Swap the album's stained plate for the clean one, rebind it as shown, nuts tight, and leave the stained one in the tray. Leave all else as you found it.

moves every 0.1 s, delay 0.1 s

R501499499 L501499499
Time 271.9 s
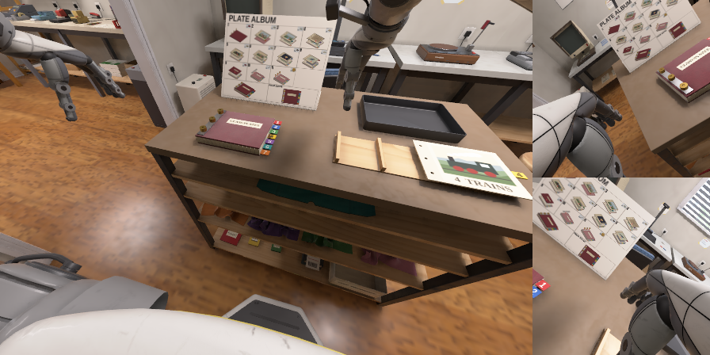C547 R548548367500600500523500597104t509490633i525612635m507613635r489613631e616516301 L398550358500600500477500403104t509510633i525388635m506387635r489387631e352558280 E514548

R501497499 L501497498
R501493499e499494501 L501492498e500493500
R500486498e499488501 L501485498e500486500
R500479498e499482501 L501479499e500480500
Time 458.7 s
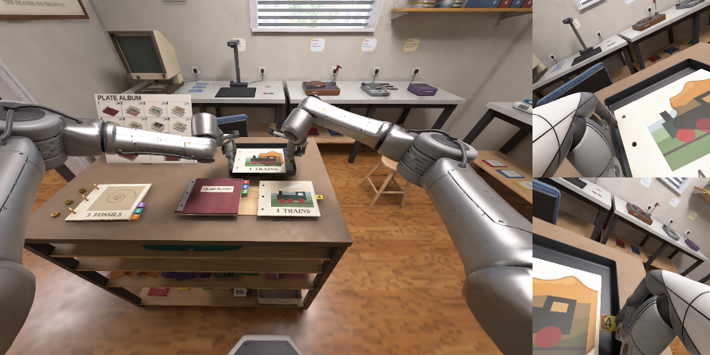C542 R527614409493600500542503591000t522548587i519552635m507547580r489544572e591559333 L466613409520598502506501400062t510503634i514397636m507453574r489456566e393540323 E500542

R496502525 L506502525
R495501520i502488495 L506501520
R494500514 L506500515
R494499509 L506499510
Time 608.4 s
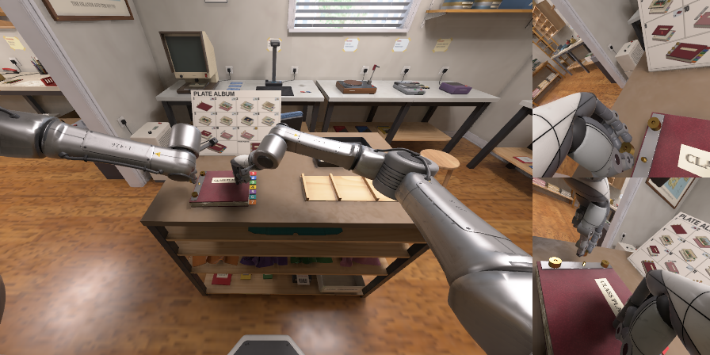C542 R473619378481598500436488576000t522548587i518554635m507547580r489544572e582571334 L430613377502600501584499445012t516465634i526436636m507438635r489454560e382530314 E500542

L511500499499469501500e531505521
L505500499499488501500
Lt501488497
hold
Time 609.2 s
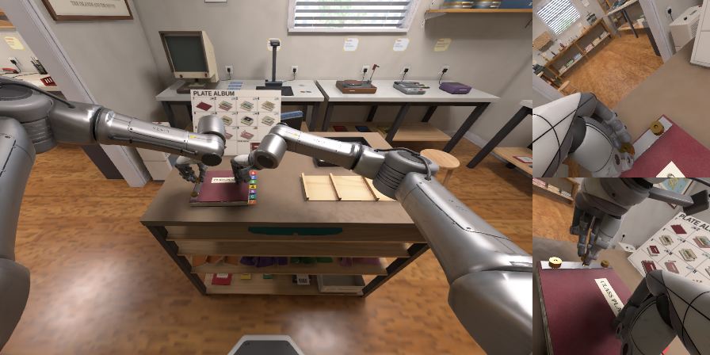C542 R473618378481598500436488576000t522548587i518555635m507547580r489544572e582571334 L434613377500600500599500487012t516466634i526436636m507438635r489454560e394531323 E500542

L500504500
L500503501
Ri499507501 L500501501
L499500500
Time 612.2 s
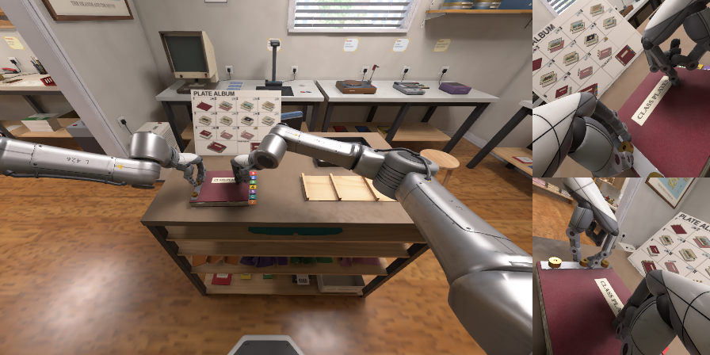C542 R473619378481598500436488576000t522548587i518554635m507547580r489544572e582571334 L434616377499600499460499408011t516464634i526435636m507437635r489454560e368528298 E500542

L501499499500519498500t501490497i498509497
Ri499507502 L501499499500512499500t501490497m500505498
L501500498500511500500t501490497
Ri499507501 L501500498500511500500t500490497
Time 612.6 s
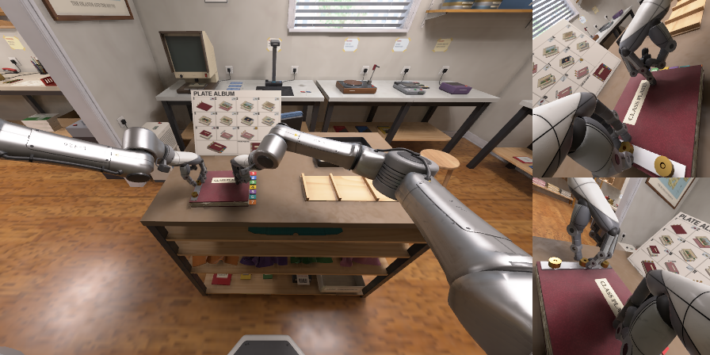C542 R473619378481598500436488576000t522548587i518554635m507547580r489544572e582571334 L434616377500600500436500424011t516464634i526435636m507437635r489454560e371519299 E500542

Ri499505501 L500500499500510501500t500490497m500504499e526474514
Ri499506501 L501500499500510501500t500490497e521484513
Ri499504501 L502500499500513501500t500490497m500505498
Ri499503500 L501500498500516501500t500490497
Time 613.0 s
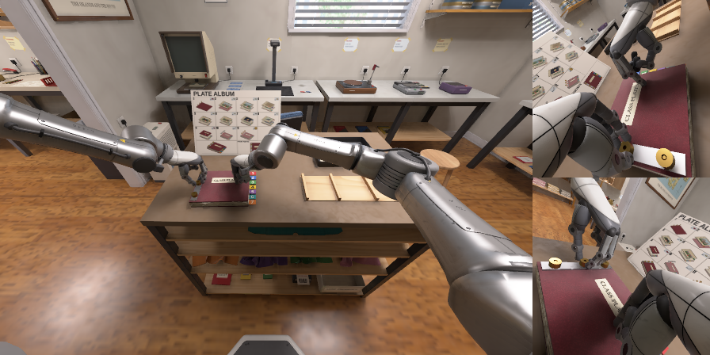C542 R473618378481598500436488576000t522548587i518557635m507547580r489544572e582571334 L434616377500600501425501434011t516464634i526436636m507438635r489454560e378511303 E500542

Ri500501500 L499499498499517500500t501489497m500503499
L500499499499521500500t500489497
Ri500501501 L501499499500526500500t500490497m500504498
Ri500500501 L501499498500532500500t500490497e502531514
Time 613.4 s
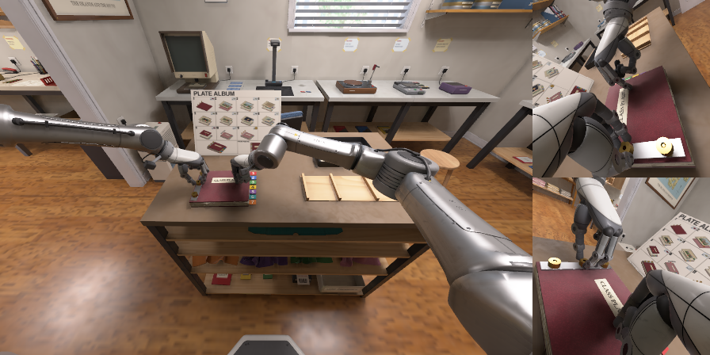C542 R473619378481598500436488576000t522548587i518556635m507547580r489544572e582571334 L434616377500600500410500457011t516464634i526436636m507438635r489454560e372523301 E500542

L500499499500537500500t500490497
Ri500499500 L501500499500545500500t500490497
L501500499499552501500t500490497e530526534
L500500499499557501500t500490497
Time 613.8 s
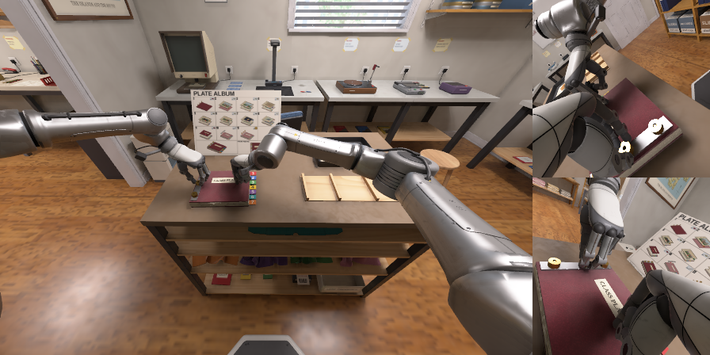C542 R473619378481598500436488576000t522548587i518555635m507547580r489544572e582571334 L434616377501600501401501513011t516464634i526436636m507437635r489454560e374535307 E500542

Ri500499500 L500500499500559501500t500490497e545518539
Ri500499500 L500500498500560501500t500490497
Ri500498500 L500500499500560502500t500490497m500504499e548508531
Ri500498499 L500500499500560502500t500489497
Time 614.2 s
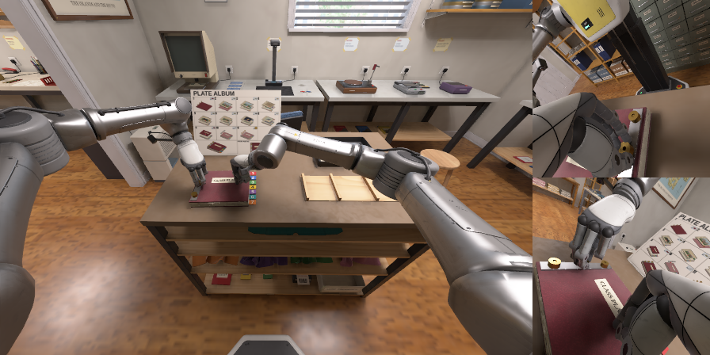C542 R473619378481598500436488576000t522548587i518554635m507547580r489544572e582571334 L434616376502600501444501583012t516465634i525437635m507438635r489454560e389543321 E500542

Ri500497499 L500500499501559503500t500490497i499507498
Ri500497499 L499500499501542503500t500495499i500503499m500501499e522501511
L499499500500517502500t500499500i500499500m500499500
Ri500496499 L499499500500485502500t500500499
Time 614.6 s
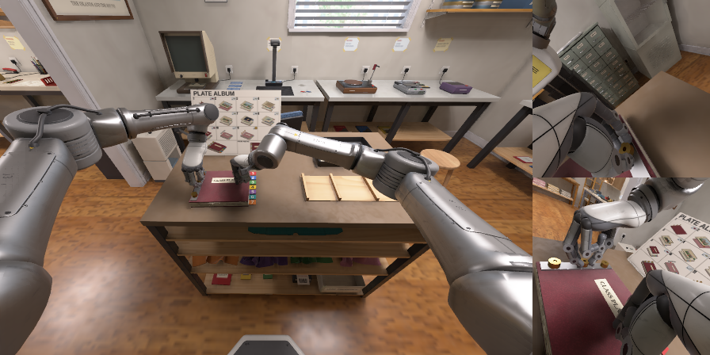C542 R472618378481598500436487576000t522548587i518554635m507547580r489544572e582570334 L434616376501600500510500600012t516466634i526437635m506438635r489454560e400544328 E500542

L499499500500458501500t500500499i500499500m500499500
Ri501495498 L499499499500443501500t500501500i500499500m500499500e475500487
L499499500500438500500t500501500i500498500m500498500e467494481
Ri500497499 L500498500501438500500t499505500i500493500m500494499r500501502
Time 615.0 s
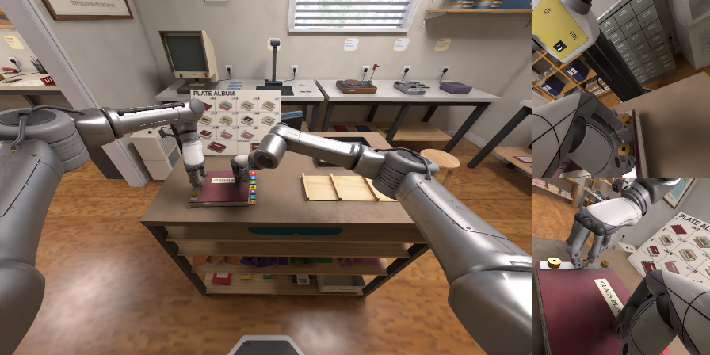C542 R473619378481598500436488576000t522548587i518552635m507547580r489544572e582571334 L434616376499600500453500588017t516468634i526435635m507435636r489454560e396544325 E500542

Ri500497499 L500498499501438499500t499508500i500490500m500489499r500502505e457487468
L500497499501440499500t499506500m500489500r500501506
Ri500498499 L500497499500442499500m500494500r500501506
L501498499501449498500r500501506e473480469
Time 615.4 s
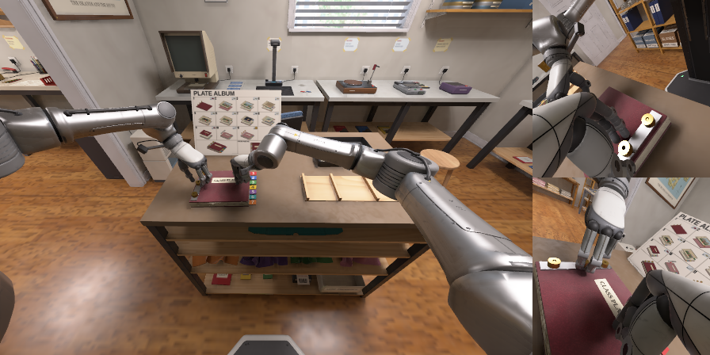C542 R473619378481598500436488576000t522548587i518552635m507547580r489544572e582571334 L434616377498600500402499522034t514474634i526425635m507424635r489455565e379538313 E500542

Ri500498499 L501498499501457498500m500501500r500501505
Ri500499500 L501498499501464499500
L501499499501468500500e498475489
L501499499502471500500
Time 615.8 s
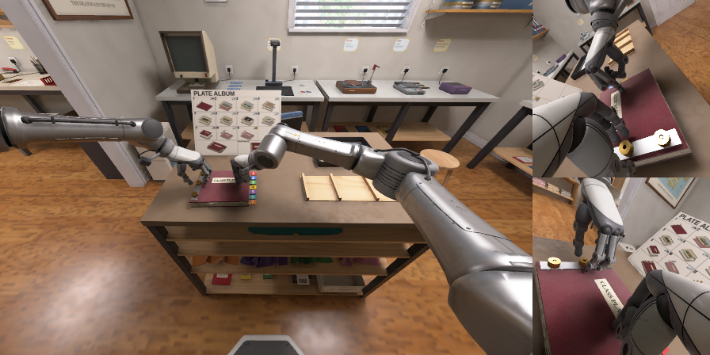C542 R473619378481598500436488576000t522548587i518552635m507547580r489544572e582571334 L434616377499600499407499464034t514475634i526425636m507424635r489456571e371529303 E500542

Ri500496499 L502498500502472500500e515461499
L501498500501475499500e518464502
L502498498500480499500e507484499
Ri501495498 L503500496500484499500
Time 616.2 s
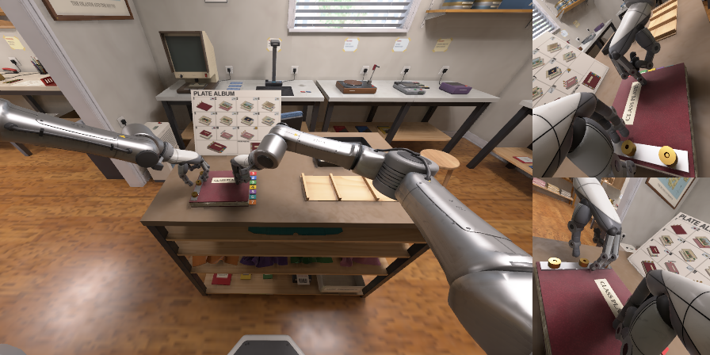C542 R473619378481598500436488576000t522548587i518554635m507547580r489544572e582571334 L434616377499600499427499432034t514475634i526425636m506424635r489456571e375515301 E500542

Ri501494498 L502500496501485499500
L501499498501483499500
Ri501494498 L501500499501473500500
L502499500501462500500e491528501
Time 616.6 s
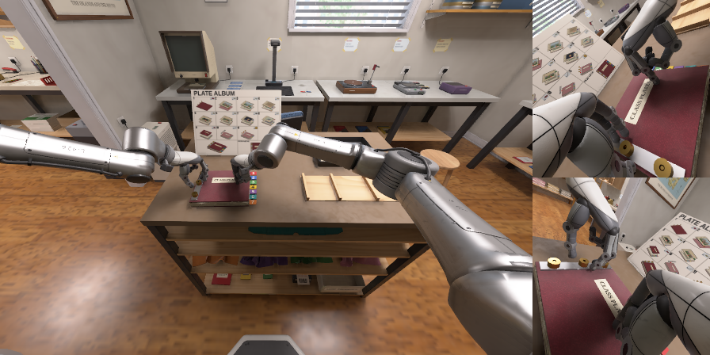C542 R473618378481598500436488576000t522548587i518552635m507547580r489544572e582571334 L434616377500600499446499416034t514475634i526425636m507424635r489456571e370521298 E500542

L502499499501452500500
L502499499500446500500t500498500i500502500m500501500e515513523
L502500499500442500500t501495500i500505500m500504500
Ri501494498 L502500500500440501500i500505500e536504540
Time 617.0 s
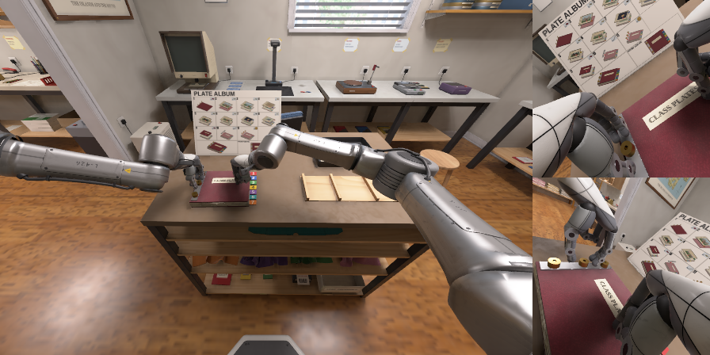C542 R473619378481598500436488576000t522548587i518552635m507547580r489544572e582571334 L434616377501600500513500401032t515474634i526426636m507425635r489456571e369530301 E500542

L503501499500439501500t501496500i500506500m500504500
L503501499499439502500t501496500i500506500m500504500e546503541
Ri501494498 L502501498498438502500i500506500m500504500
L502500498498442502500t500501500i500506500m500504500e543506531
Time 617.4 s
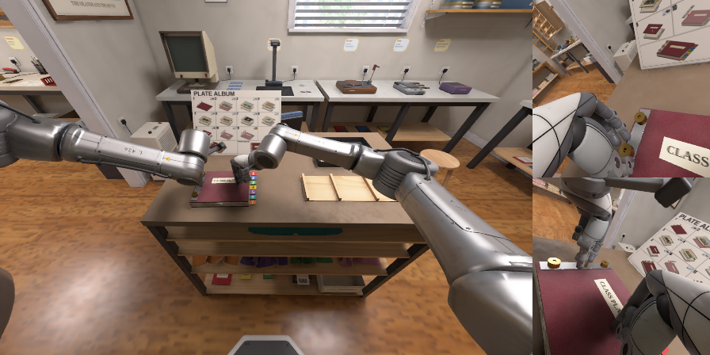C542 R473619378481598500436488576000t522548587i518552635m507547580r489544572e582571334 L434616377502600501584499446022t515470634i526433636m507430635r489456571e383533315 E500542

L502501498498463502500i500506500m500504500
L502500498499486501500i500506500m500504500
L501499498499498501500i500506500m500504500
Li499501499m500504500
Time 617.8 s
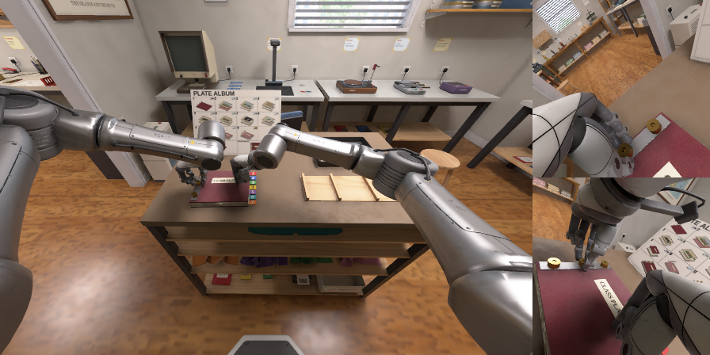C542 R472619378481598500436488576000t522548587i519552635m507547580r489544572e582571334 L434617377501600501599499488017t515470634i526439636m507435635r489456571e393534323 E500542

L502500499499503501500i499501499m500504500
L502499499500521500500m500504500
L502499498500544500500t500497500i499503499m500500499e474494482
L501498498500557500500t501493499i499505499m500502499r500500499
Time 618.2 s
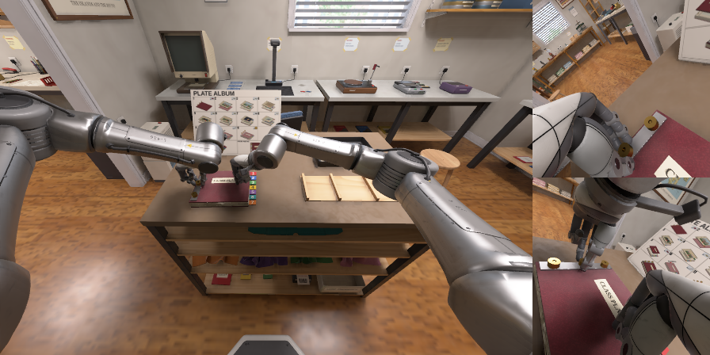C542 R472619378481598500436488576000t522548587i519552635m507547580r489544572e582571334 L434617376500600500595500468016t515470634i526438636m506438636r489456571e392534322 E500542

L502499498500560499500t501489498i499508498m500503498r500500497e460496468
L502499499501560499500t501489497i498509497m500505498
L502499498501561499500t501490498i498510497r500500497e462499462
L501499498500560499500t500491498r500500497
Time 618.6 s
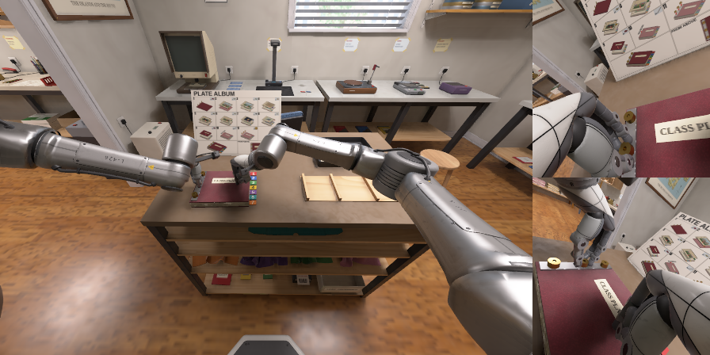C542 R473619378481598500436488576000t522548587i519552634m507547580r489544572e582571334 L434617377499600500539500408013t516467634i526438637m507438635r489456568e377532309 E500542

L501499498500559499500t500491498r500500497
L501499498500554498500t500491497i498510496r500500497e489486481
L501499498500548498500t500491497r500499497
Ri501495498 L501498499500534498500t500492497r500499497
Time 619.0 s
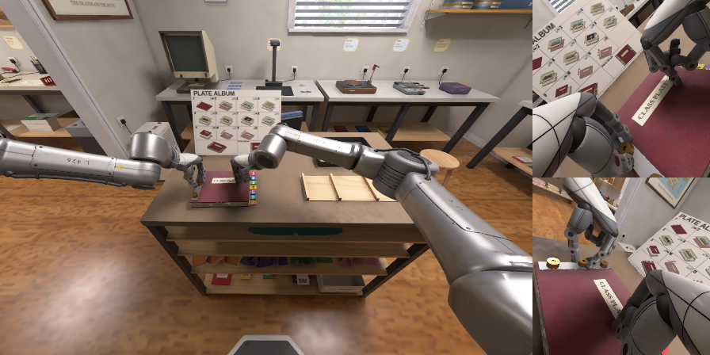C542 R473619378481598500436488576000t522548587i519550634m507547580r489544572e582571334 L435617376499600499461499408012t516467634i527438636m507439635r489456565e368528298 E500542

L500498499501521499500t500491498r500499497
Ri501496498 L500499499500515499500t500491498
L500499499500513500500
Ri501494497 L500498500500512500500t500492498r500499499e527470515
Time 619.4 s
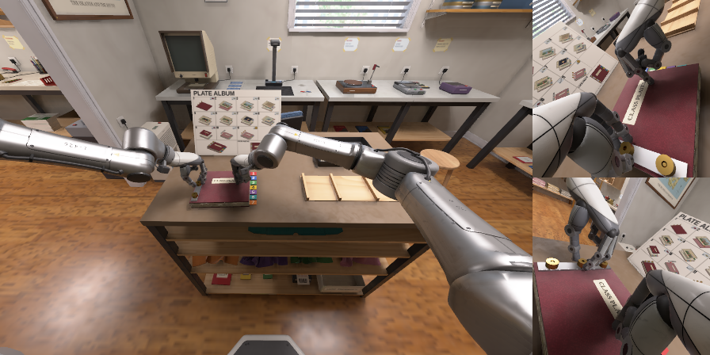C542 R473619378481598500436488576000t522548587i519551634m507547580r489544572e582571334 L435617376500600500433500426012t516467634i527438636m507439635r489455561e371520298 E500542

Ri500495498 L499499500500514501500t500491497e519483512
L500499500500517501500t500493498m500503499r500498499
L501499498499521501500t500493498m500501499
L500499498499525500500t500494498m500499500
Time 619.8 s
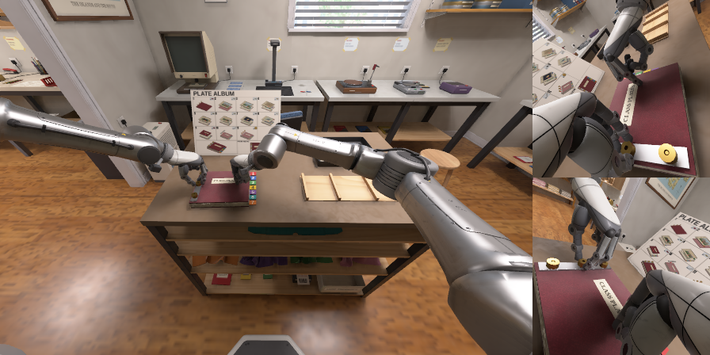C542 R472619378481598500436488576000t522548587i519551634m507547580r489544572e581571334 L434616377500600501418500442010t516466633i527437636m506442634r489453560e375515302 E500542

Ri501494498 L500499498499529500500t500493498m500500499
L500498498500533500500t500493498
Ri501494498 L500498498500537500500t500494498m500502499e510529521
Ri500497499 L500499499499545500500t500494499
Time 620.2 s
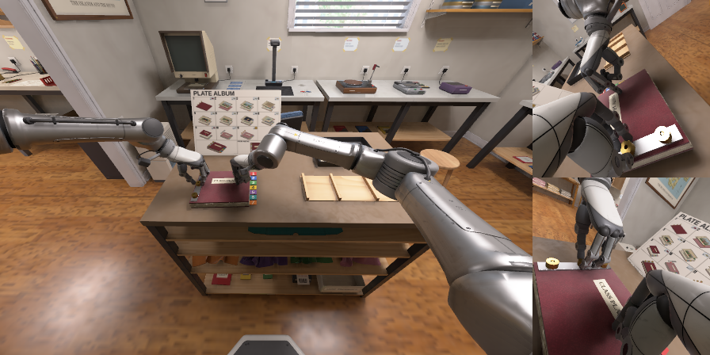C542 R473619378481598500436488576000t522548587i519550634m507547580r489544572e582571334 L434616376500600501402500482010t516465633i528436637m506441633r489453560e371530303 E500542

L500499499499553501500t500495499e532526537
Ri500498499 L499500499499558501500t500495499i496513496
L499500499499559501500t500495499e546519539
L498500499499559502500t500495499
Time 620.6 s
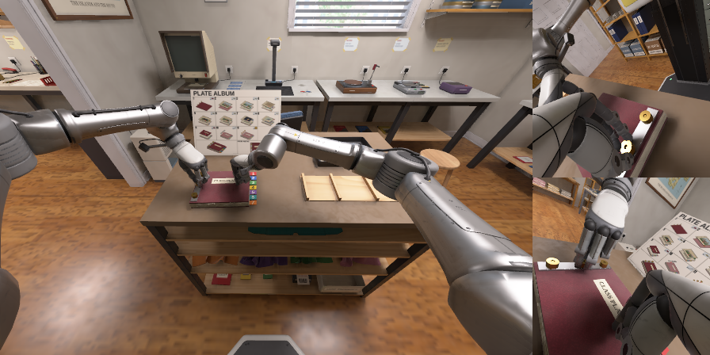C542 R472619378481598500436488576000t522548587i519550634m507547580r489544572e582571334 L435616376501600501416501554011t516465633i527436637m506440634r489453560e381540315 E500542

Ri500497499 L498500499500560502500t500495498e548506531
L497500500500561502500t500495498e544501524
Ri500498499 L497500500500559503500t500495499m500502500
Ri500499500 L497500501500540503500t500495499
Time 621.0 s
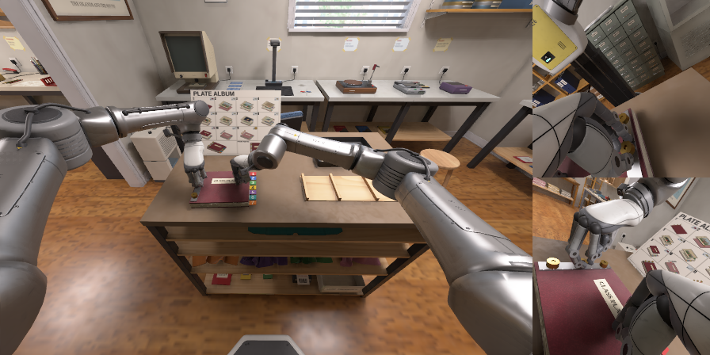C542 R472619378481598500436488576000t522548587i519551634m507547580r489544572e581571334 L435617376502600500486500599011t516465633i526436637m506441634r489453560e397543326 E500542

L497500501500517502500t500494498e507512503
Lt500494498i498512496e501516501
Ri499500500 Lt500497499i499506498m500501499e500515500
L497499502501497502500t500499500i500499500m500499500
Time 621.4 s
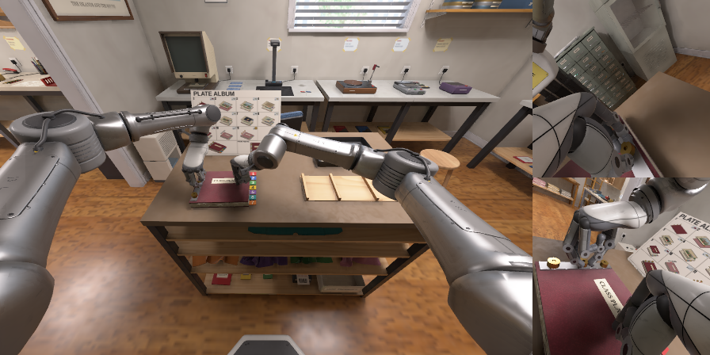C542 R472619378481598500436488576000t522548587i519551634m507547580r489544572e582571334 L435617376501600499512501599011t516466633i527437637m506441634r489453560e401547329 E500542

L497499501501482502500t500501500
L497498501501459501500i499499500m500498500
L498499500500444500500t500501500i499499500e475500486
L498499500500438500500t500501500i500498500m500499500
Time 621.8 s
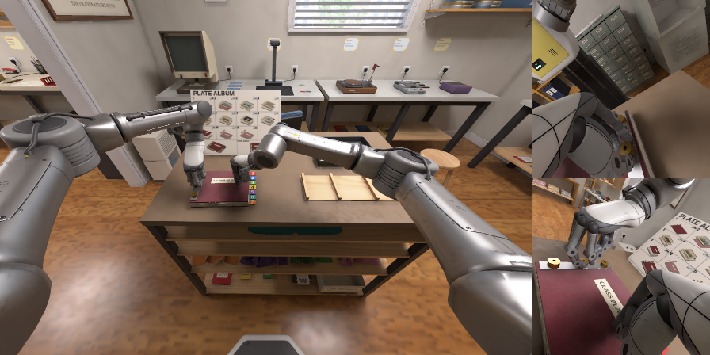C542 R472618378481598500436488576000t522548587i519551634m507547580r489544572e581571334 L434616376500600500475500597015t516467633i526435637m506438635r489453560e397548327 E500542

L499499500500437500500t499505500i500494499m500496499r500501501e460494474
Ri500501500 L499499500500437500500t499509501i500490499m500488500r500502505
L499498500500440499500t499509501i499490499m501486500r500503507e459486465
L500498500500442499500t499505500i499494499m501490501r500503507
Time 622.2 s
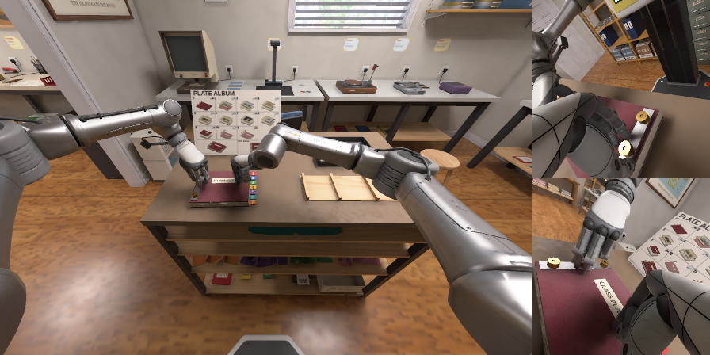C542 R473618378481598500436488576000t522548587i519550634m507547580r489544572e582571334 L435616376499600500415499552024t515472634i526430636m506433634r489454562e382545316 E500542

Ri500501500 L501497499501448499500t500501500m501497501r500501506
L501498499501456499500t500499500e480482475
L500499499501463499500t500498500i500501500m500501500r500500503
L501499500501467499500
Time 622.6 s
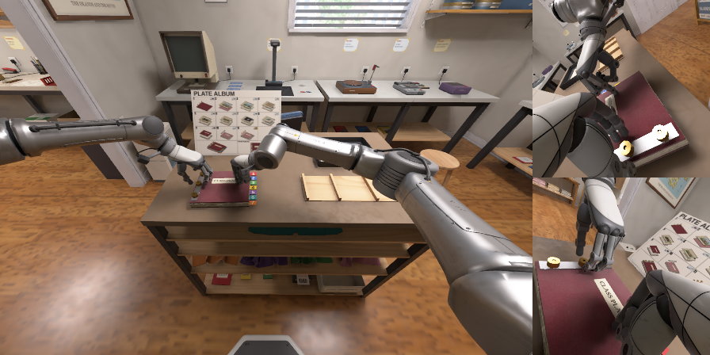C542 R473619378482598500436488576000t522547587i519550634m507547580r489544572e582571334 L434616377499600499403499476036t514476634i525424635m507423636r489456570e370537303 E500542

L501499499501470499500
L501499499501471499500e499480492
Ri499502500 L501499499501470500500e496493492
L503499498501469500500
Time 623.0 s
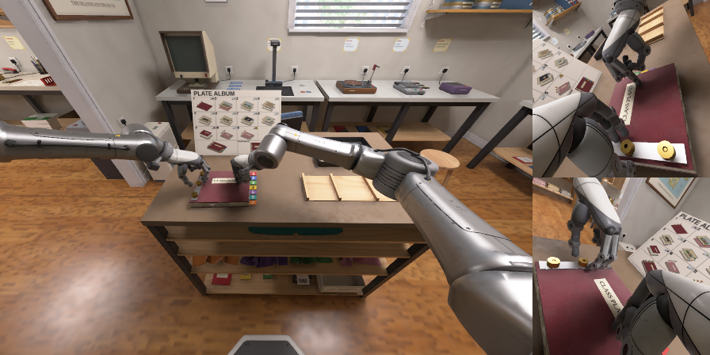C542 R473619378482598500436488576000t522547587i519550634m507547580r489544572e582571334 L434616377499600499422499438034t514475634i525425635m507424635r489457571e367529298 E500542

Ri499503500 L503500498501465499500
L502499499501461499500
Ri499504501 L502499500501455499500
Ri499505501 L502499500501448500500
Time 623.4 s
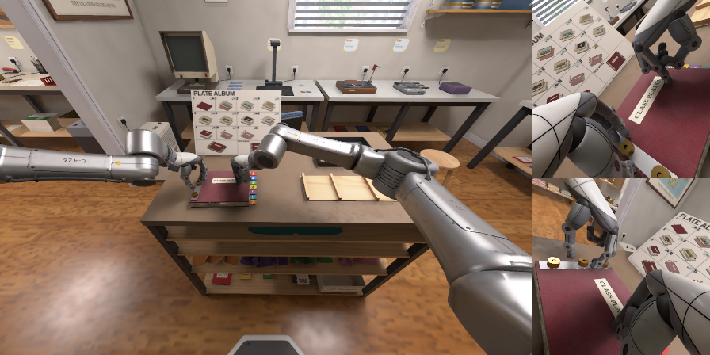C542 R473619378482598500436488576000t522547587i519550634m507547580r489544572e582571334 L434616376500600499463499407034t514475634i525425635m507424635r489457571e364535295 E500542

L502500500501443500500t500497500i500503500m500503500
Ri499506501 L502500501501440501500t501496500i500505500m500505500e529514538
Ri498506501 L503500501501439501500t501496500
Ri498507502 L503500501500438501500t501496500i500505500m500505500e543508544
